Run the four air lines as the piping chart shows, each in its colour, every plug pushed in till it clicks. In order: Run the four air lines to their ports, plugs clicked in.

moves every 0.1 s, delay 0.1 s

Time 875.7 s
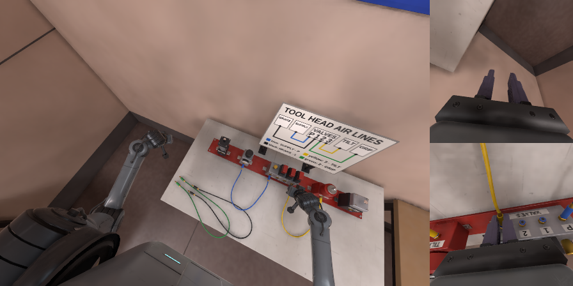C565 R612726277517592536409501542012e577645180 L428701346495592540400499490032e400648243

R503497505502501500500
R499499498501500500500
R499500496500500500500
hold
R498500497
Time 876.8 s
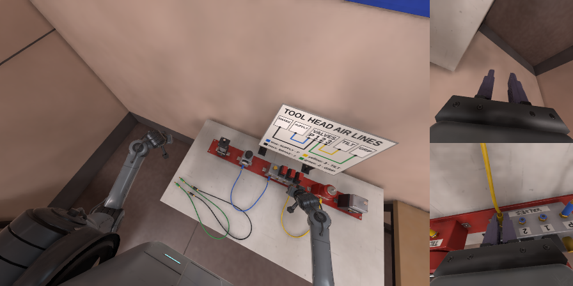C565 R612726279518591537410500543012e576646179 L429700347495591540400499490032e400648243

hold
hold
R500500500
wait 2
R498488496 L504503489500496500500
R497475491500499500505 L508507476500490500500
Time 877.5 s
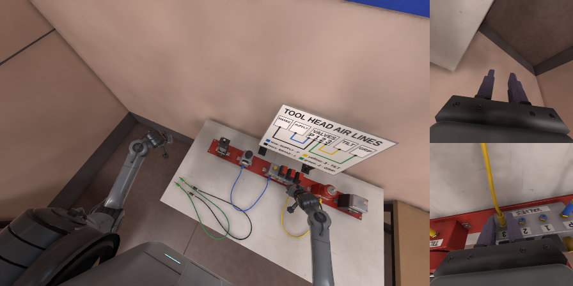C565 R612726279518591537410500543027e576646179 L429700347495591540400499490032e400648243

R500468483500495500500 L513511464500486500500
R504465479500490500500 L516513458500483500500
R512468474499483500500e517487481 L518514452500481500500
R519474469499476501500 L518515449500480500500
R522479468500474501500 L519516449500479500500
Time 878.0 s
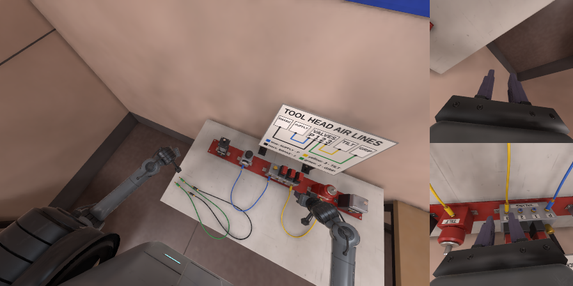C565 R615708267511591540403501524032e579642168 L437707324483591537409499460032e386642239

R519483472500476501500 L519516450500480499500
R514488479499482500500 L516517453500482500500
R510492486499488500500 L514519457500485500500
R505496493500493501500 L512521465500489500500
R502499497 L511523471499492500500
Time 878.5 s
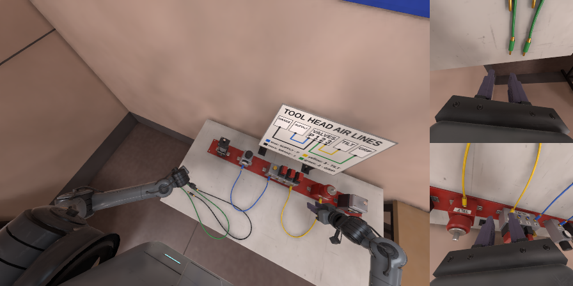C565 R622701256497591540400501491032e591633162 L444715301472591531426500433032e380635255

L509519479499494500500
L506514485
R500500500 L504508492500499499500
L502504496500499499500
hold
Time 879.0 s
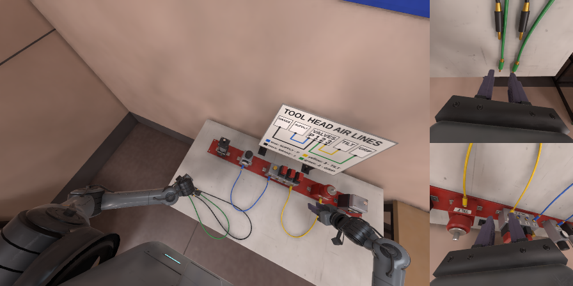C565 R623700255495591540401500489032e592632162 L449725290470591527433500426032e385638258

hold
hold
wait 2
L497509504
L494518507500499500500
L494521507
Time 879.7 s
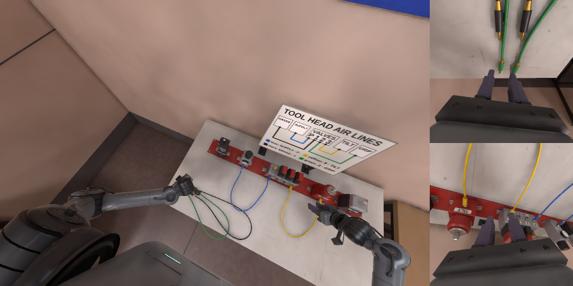C565 R623700255495591540401500489032e592632161 L448728291470591527433500425032e386639256

L496521506500499500500
L497518503
L499513501
L500507500
hold
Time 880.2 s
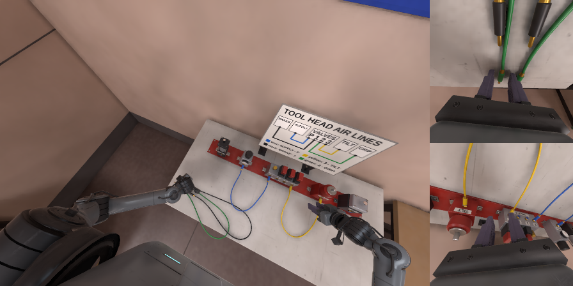C565 R623700255495591540401500489032e592632162 L446737293469591527434500424032e390642252

hold
L500500500500500500468
hold
hold
hold
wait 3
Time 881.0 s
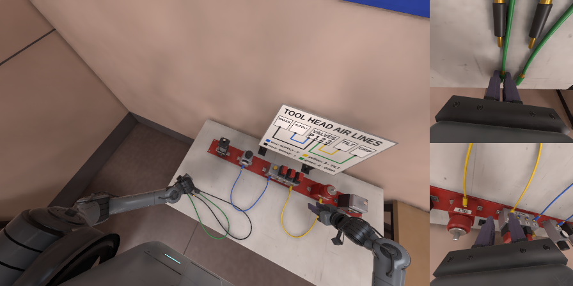C565 R623700255495591540401500489032e592632162 L446737293469591527434500424012e390642252

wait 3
L505487501500502500500
L510472502500504500500
L515462504500507500500
L521459505500510500500
L533462507500516501500
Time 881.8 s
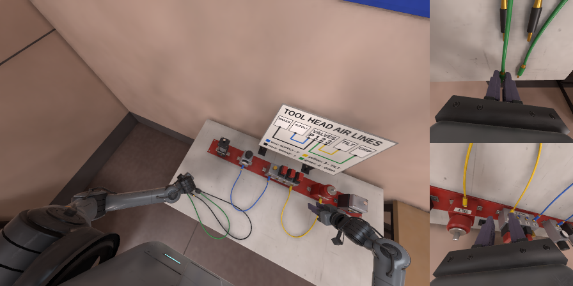C565 R623700255495591540401500489032e592632162 L450727294471591529430500429012e387640257

L544469508500522501500
L551478510500526500500
L553486509499529500500
L554489509499530500500
L554490509500530499500
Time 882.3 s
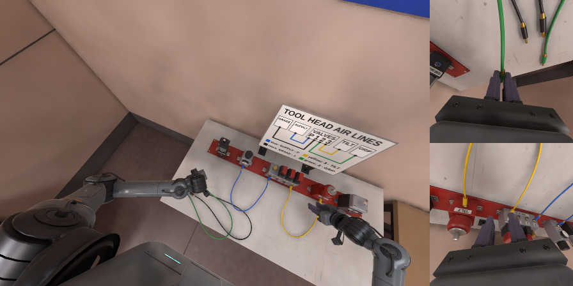C565 R623700255495591540401500489032e592632162 L474711298485591538406499465012e395640270

L554489509500530499500
L554489508500530500500
L551490507500529500500e527509499
L546491506500526499500e525508498
L534492505499519499500e520506496
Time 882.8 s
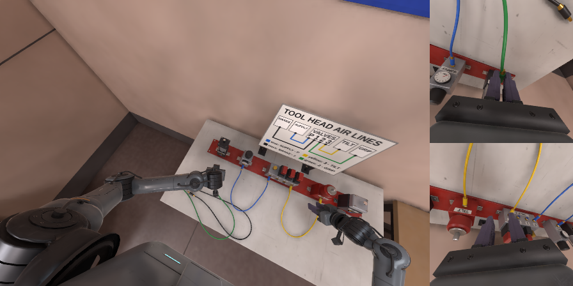C565 R623700255495591540401500489032e592632162 L504706303508591540402499522012e410644271

L522495502499512500500e515504497
L512498501500507500500e508502499
L504500501
L501500500
hold
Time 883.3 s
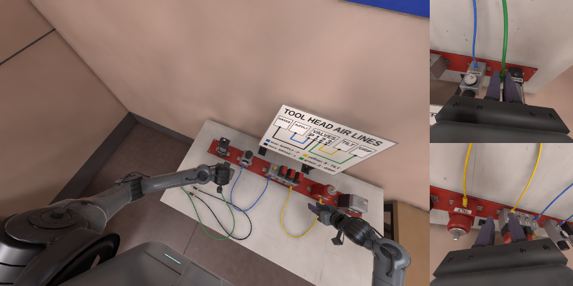C565 R623700255495591540401500489032e592632162 L515703304517591537410500543012e417646270

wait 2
B500498500
B500494500
B500488500
B500481500
B500474500
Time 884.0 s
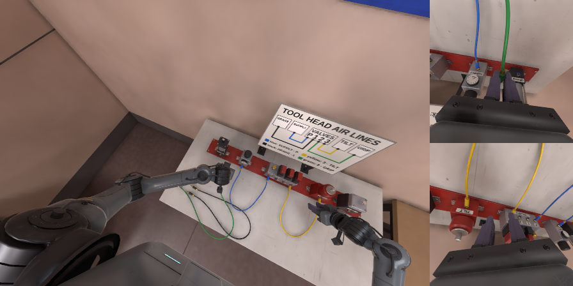C565 R623701255495591540401500489032e592632161 L515703304517591537410500543012e417646270

B500468500
B500462500
B500457500
B500452501
B500447501
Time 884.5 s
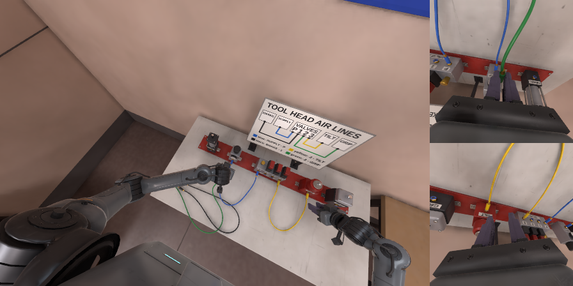C565 R623700255495591540401500489032e595632160 L515703304517591537410500543012e419646269

B500443500
B500440500
B500437500
B500433500
B500431500
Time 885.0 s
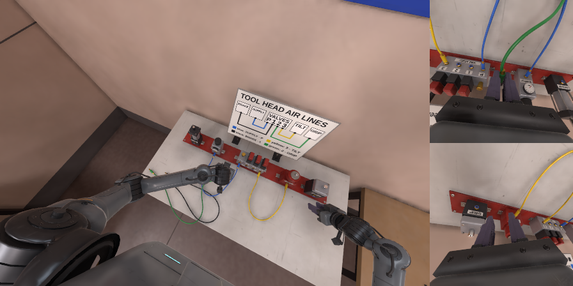C565 R623700255495591540401500489032e592632161 L515703304517591537410500543012e417646270

B500430501
B500430501
B500429500
B500429500
B500430500
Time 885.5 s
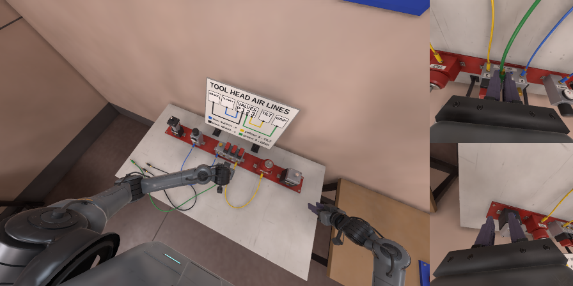C565 R623700255495591540401500489032e592632161 L515703304517591537410500543012e417646270

B500432501
B500434501
B500437500
B500440500
B500444500
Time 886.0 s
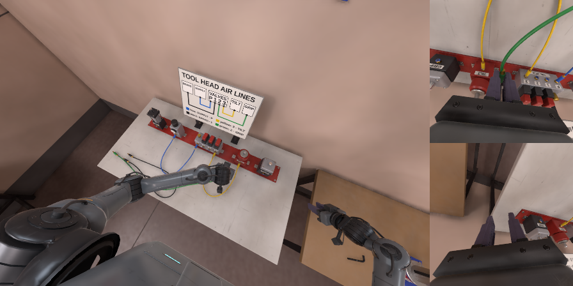C565 R623700255495591540401500489032e592632162 L515703304517591537410500543012e417646270

B500448500
B500452500
B500457501
B500463501
B500469500
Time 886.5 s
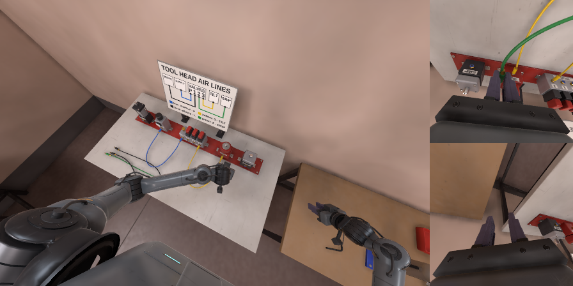C565 R623700255495591540401500489032e592632162 L515703304517591537410500543012e417646270

B500475500
B500482500
B500488500
B500494500
hold
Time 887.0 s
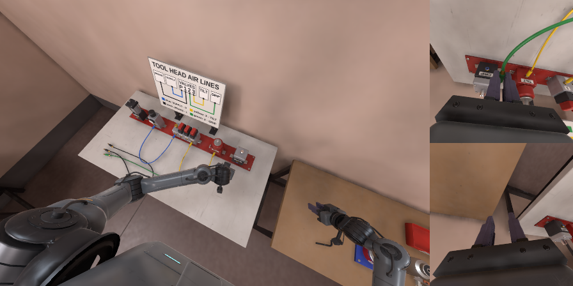C565 R623700255495591540401500489032e592632162 L515703304517591537410500543012e417646270

hold
hold
hold
L510504504
L518508508500501500500
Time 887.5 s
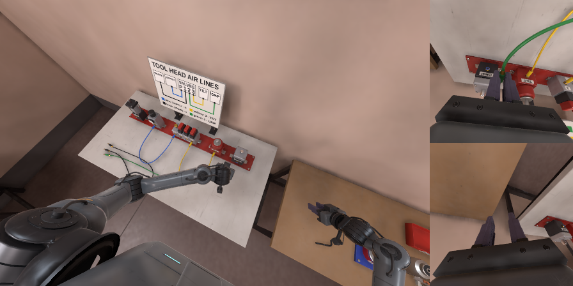C565 R623700255495591540401500489032e592632162 L515703304517591537410500543012e417646270

L520508509
L515507506
L508504504
L503501502
hold
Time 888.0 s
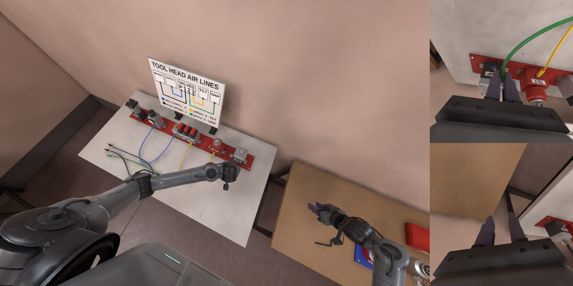C565 R623700255495591540401500489032e592632162 L523707307517591537410500543012e425646273

hold
hold
L500500500
hold
hold
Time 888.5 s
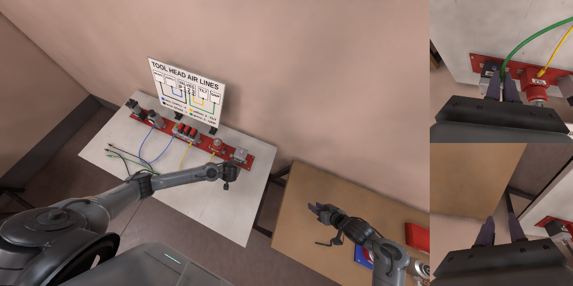C565 R623700255495591540401500489032e592632162 L524707308517591537410500543012e426646273

hold
hold
L504511499
L508522498
L510526498
L509527499
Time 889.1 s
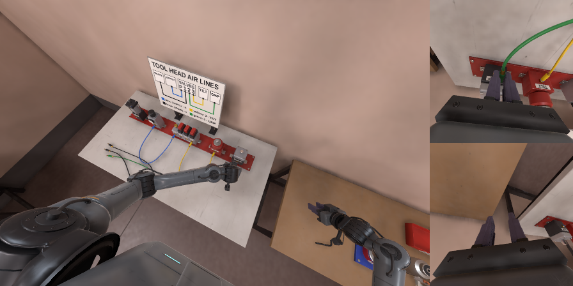C565 R623700255495591540401500489032e592632162 L526713307517591537410500543012e428646274

L507525501499500500500
L506520502
L505514503
L504509504
L502506505
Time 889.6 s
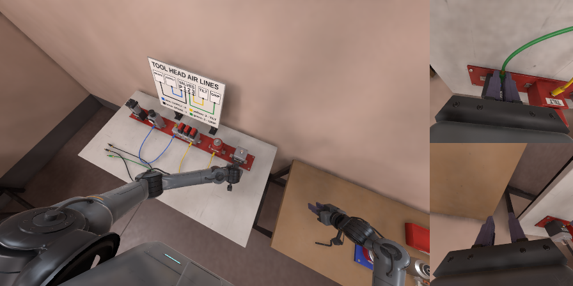C565 R623700255495591540401500489032e592632162 L530725308517592536410500543012e435646274

L502503505
L502500504
L502500503
L502500504
L503500505
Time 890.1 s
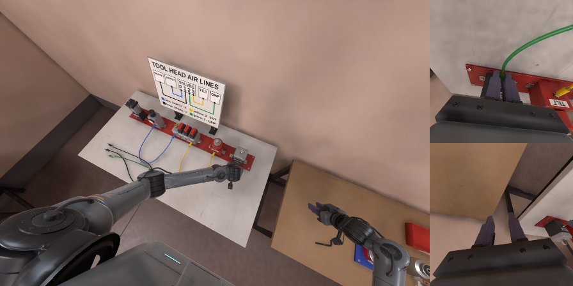C565 R623700255495591540401500489032e592632162 L531726311517592536410500543012e437645274

L503500506
L503499508
L506499512501500499500
L508498516502500498500
L507496515503500499500
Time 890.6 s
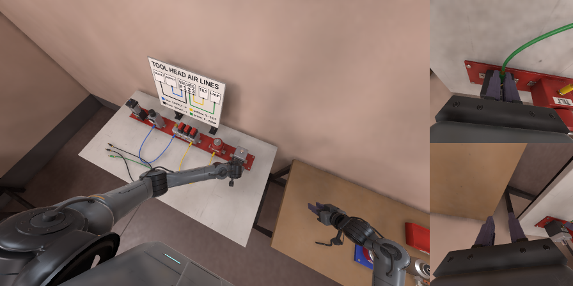C565 R623700255495591540401500489032e592632162 L532726314517592536410500544012e440645275

L508495517503500498500
L508494516
L506494512
L503497506502499499500
L500499499500499499500e496500502
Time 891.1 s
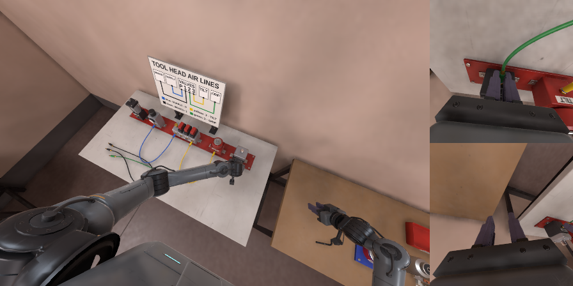C565 R623701254495591540401500489032e592632162 L533726316517592536410500544012e441644276

L499500497e496500502
hold
hold
hold
L500500499
L500500500500500501515
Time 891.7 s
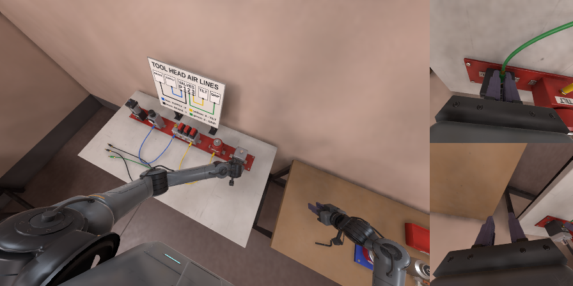C565 R623700255495591540401500489032e592632161 L533726315518592536410500543012e440644276

hold
hold
hold
hold
hold
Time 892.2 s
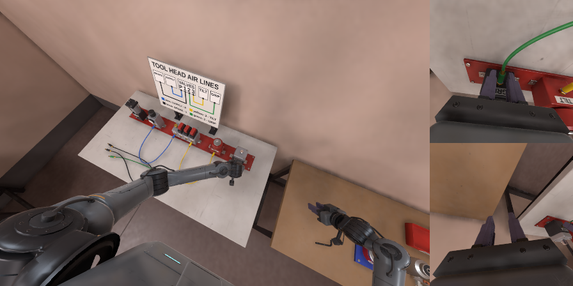C565 R623700255495591540401500489032e592632162 L533726315517592536410500544027e441644276

hold
hold
L498487496500500500503
L495474492500500500505
L484470490500496500500
L471473490500491500500
